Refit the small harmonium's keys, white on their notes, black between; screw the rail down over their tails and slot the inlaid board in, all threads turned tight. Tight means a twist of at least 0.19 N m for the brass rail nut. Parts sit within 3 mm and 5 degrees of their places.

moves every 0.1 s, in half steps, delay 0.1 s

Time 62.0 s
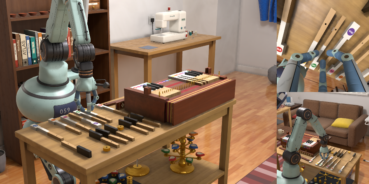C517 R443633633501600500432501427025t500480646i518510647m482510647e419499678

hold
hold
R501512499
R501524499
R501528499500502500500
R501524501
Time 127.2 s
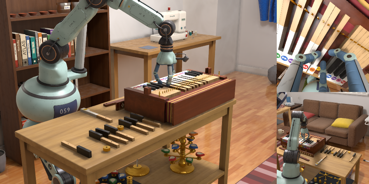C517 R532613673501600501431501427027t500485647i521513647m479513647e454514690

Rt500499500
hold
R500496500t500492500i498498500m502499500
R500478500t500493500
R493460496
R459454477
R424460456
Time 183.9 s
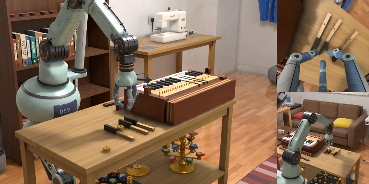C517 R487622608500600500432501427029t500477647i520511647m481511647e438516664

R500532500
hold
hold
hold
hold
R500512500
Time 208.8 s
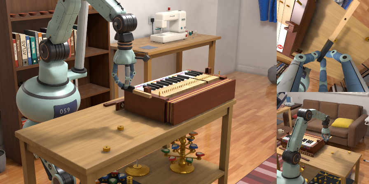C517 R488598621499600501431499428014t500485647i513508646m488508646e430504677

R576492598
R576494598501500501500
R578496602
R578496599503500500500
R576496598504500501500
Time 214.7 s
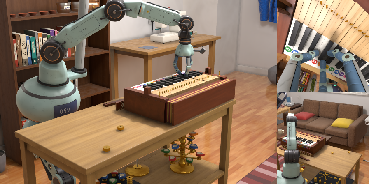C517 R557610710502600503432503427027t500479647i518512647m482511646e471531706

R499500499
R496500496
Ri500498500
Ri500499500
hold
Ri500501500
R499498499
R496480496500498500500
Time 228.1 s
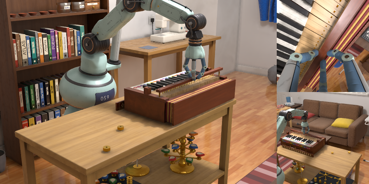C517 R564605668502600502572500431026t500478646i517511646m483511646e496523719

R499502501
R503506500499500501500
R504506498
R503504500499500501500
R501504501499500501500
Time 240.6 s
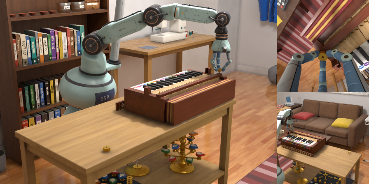C517 R602607712500600500413500550020t500482646i516509645m485508646e519541737

R500500497500508500500
R501502499500550500500
R503504500500594500500
R504504501500614500500
R503504500500618500500
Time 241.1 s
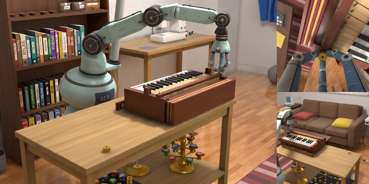C517 R603607712500600500455500589020t500482646i516509646m485508646e520542737

R503504500499618499500
R503502497497620500500
R503500497500620500500
R503500497500620500500t500516492m514486490
R503500497500620500500
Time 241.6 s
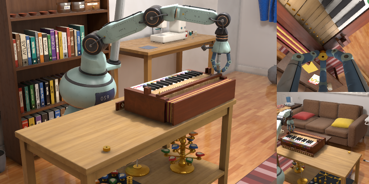C517 R603608712500600500551500586020t500482646i517508646m486509646e520543737

R503500497500620500500
R500500497499620499500
R500500497499620499500
R500500497500620500500i482492491m513486491
R500500497500622500500
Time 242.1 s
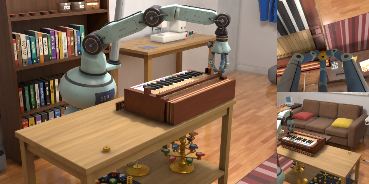C517 R603608712500600500600500491020t500481646i517508646m486509646e520543737

R500500497499620499500
R500500497499620499500
R499500499500620500500
R499500499500618500500
R499500499499620499500i485490491
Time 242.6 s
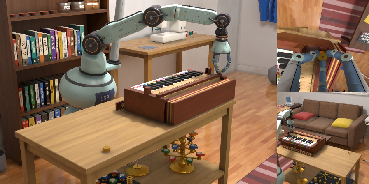C517 R602608712500600500535500406020t500481646i516509646m485508646e519542737

R500500500499618499500
R500500500500620500500
R500500500500620500500
R501500501499620501500
R501500501497620500500
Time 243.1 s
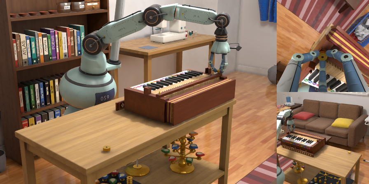C517 R602608712500600500432500427020t500481646i516508646m484508646e519541737

R501500501499622499500
R501500501499612499500
R501498501500570500500
R501498501500524500500
hold
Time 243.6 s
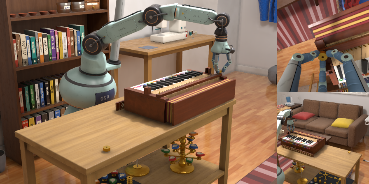C517 R602608712500600500400500506020t500482646i516509646m484508646e519541737

hold
R503500500t500509496i492494496m508493495
Rt500501500i499500500m501500500
Rt500498500i502501500m498501500
Rt500496500i503501500m497501500
Rt500494500i505502500m494502500
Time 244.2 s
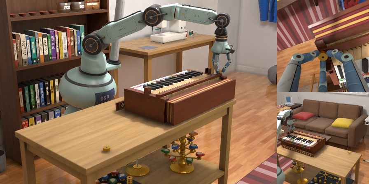C517 R602608712500600500400500506024t500481647i517511647m483510647e519542737

Ri505502500m494503500
Ri503501500m497502500
hold
R500500500500474500500
R500500500500426500500
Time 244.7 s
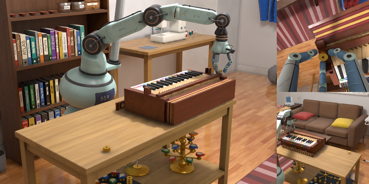C517 R603608712500600500400500506035t500475647i522512646m477512647e519542737

R500500500500392500500
R500500500501382501500
R500500500501380501500
R501500499500378500500
R500500497500380500500
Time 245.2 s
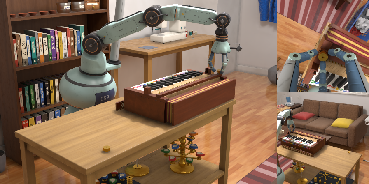C517 R603608712500600500444500417035t500475647i522512646m477513647e519542737

R500500500500380500500
R500500500501380501500
R500500500501380501500
R501500499501380499500
R500500500501380499500
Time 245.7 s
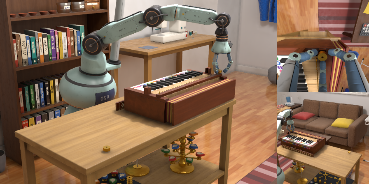C517 R603608712500600500540500408035t500475647i522512646m477513647e520542737

R500500500500380500500
R500500500499380501500
R500500500501382501500
R500500500501382501500
R500500500500380500500
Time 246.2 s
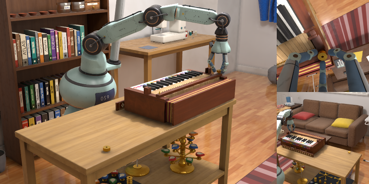C517 R603608712500600500600500497035t500475647i522512646m477513647e519542737

R500500500500380500500
R500500500500382500500
R500500500500380500500
R500500500500380500500
R500500500500380500500
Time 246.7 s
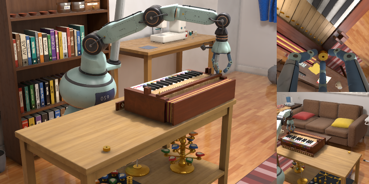C517 R603608712500600500547500588035t500475647i522512646m477513647e519542737

R500500500500380500500
R500500500500380500500
R500500500500382500500
R500500500500382500500
R500500500500408500500
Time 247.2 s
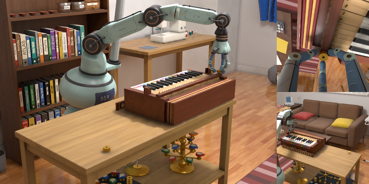C517 R603608712500600500440500580035t500475647i522512646m477513647e519542737

R500500500500454500500
hold
hold
Rt500505500i496498500m505498500
hold
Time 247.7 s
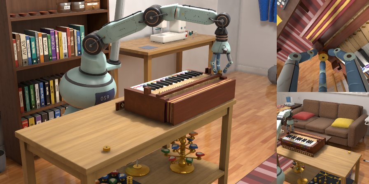C517 R603608712500600500413500549035t500475647i522512646m478512647e519542737

Rt500505500i496498500m505497500
Rt500505500i496498500m505497500
Rt500505500i496498500m505497500
Rt500501500i498499500m501500499
Rt500505497i493496496m508495495
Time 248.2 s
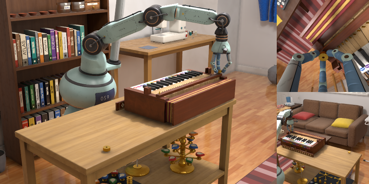C517 R603608712500600500413501549023t500482647i517510647m483510648e519542737

Rt500511494i486492492m516491491
R500500500500508500500t500513493i484491491m518490490
R500498500500550500500t500510496i488493494m515492493
R500498500500594500500m514492493
R499498499500614500500t500510495i486494493m514490492
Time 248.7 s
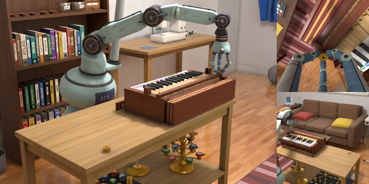C517 R603608712500600500428500569020t500483646i517508646m485510646e519542737

R499500499500620500500t500512494i483494491m515488491
R500500500500620500500t500513493i481493490m517487489
R500498500500620500500i480493490m518487489
R500498500500620500500t500514494
R500498500500620500500m517487489
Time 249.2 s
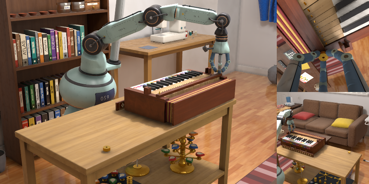C517 R602608712500600500530500595020t500483646i517508646m485510646e519542737

R500498500500618500500
R503498500499620501500
R503498500499622501500
R501498499499622499500t500514493i479494490
R501498499499620499500
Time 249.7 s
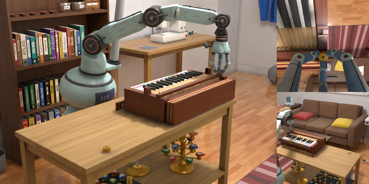C517 R602608712500600500599500514020t500483647i517507646m485509646e520543737

R503498497499618499500
R503498497499618499500
R503498497499620499500t500515492i480496490m517487490
R501498496499620499500
R501498496499618499500
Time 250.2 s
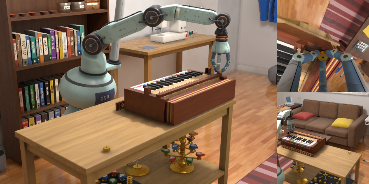C517 R602608712500600500556500417020t500482646i516508646m484508646e519542737

R501498496500620500500
R500498497500622500500
R498498496499620499500
R498498496499620499500
R498498496499618499500
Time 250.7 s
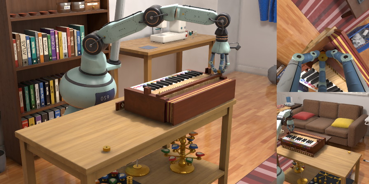C517 R603608712500600500449500414020t500482646i515509646m483508647e519542737

R500498497499620501500i483494491m520489489
R499498499499620501500
R499498499499612499500
R499498499499570499500
R499498499500524500500
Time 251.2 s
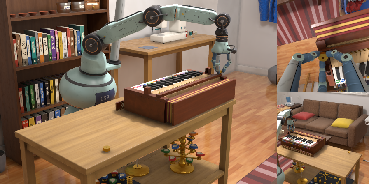C517 R603608712501600500400501501020t500483646i515509646m483508647e519542737

Rt500512494i486494493m517491490
Rt500511495i488495494m516492492
Rt500509496i490496495m513493493
Rt500503498i496499498m505498498
Rt500499500i501501500m499500500
Rt500497500i502502500m498501500
Rt500496500i504502500m496502500
Rt500494500i505503500m495504499
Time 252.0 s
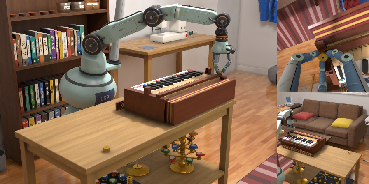C517 R603608712500600500400500506025t500480646i516510646m481509647e519542737

Rt500496500i504502500m497503499
Rm499502499
R500500500500492500500m501501500
R500500500500450500500
R500500500500406500500
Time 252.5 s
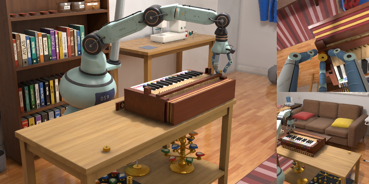C517 R603608712500600500400500503034t500475646i521513646m477512646e519542737

R500500500500386500500
R500500500500380500500i501500500
R500500500500380500500
R500500500501382501500
R500500500501380501500
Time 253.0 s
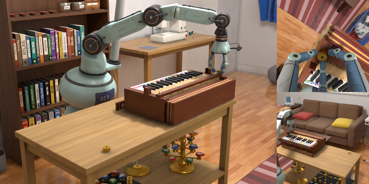C517 R603608711500600500444500417035t500475646i522513646m478513647e519542737

R500500500500380500500
R500500500500382500500
R500500500501380501500
R500500500501380501500
R500500500501380499500
